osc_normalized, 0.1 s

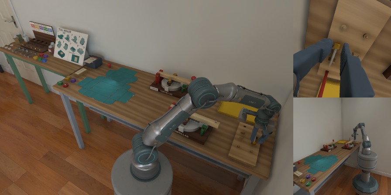R 494 -407 80, -1 0 -100, -22 98 0, 23. Base. Camera -457 -446 987, 59 51 -62, 64 -77 -2

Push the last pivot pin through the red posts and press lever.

[0.005, 0.000, -0.024, 0.004, -0.002, -0.026, 0.48, 0.000, 0.000, 0.000]
